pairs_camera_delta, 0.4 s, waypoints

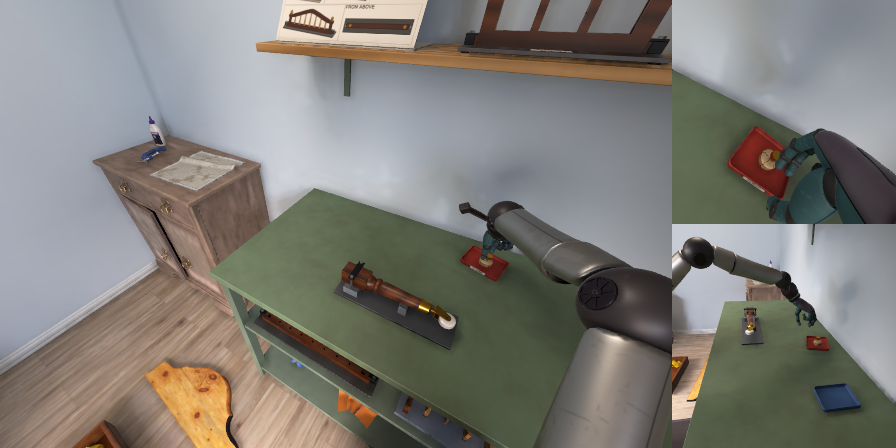R 475 87 833, 0 78 63, 70 -44 56, 32, tips 15 23 124, 24 70 125, 6 71 125, -10 40 66, -21 39 59. Base. Camera 705, 0 -78 -63

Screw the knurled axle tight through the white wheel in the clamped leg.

position x=+51 y=-6 z=+66 rotation rx=+0.4 ry=-2.3 rz=-2.0 grip=-1 thumb thumb_x=+0 thumb_y=+0 thumb_z=+0 index index_x=+0 index_y=+0 index_z=+0 middle middle_x=+0 middle_y=-1 middle_z=+0 ring ring_x=+0 ring_y=+0 ring_z=+0 little little_x=+1 little_y=+0 little_z=+0 | base forward=+0 left=+0 turn_left=+0.0
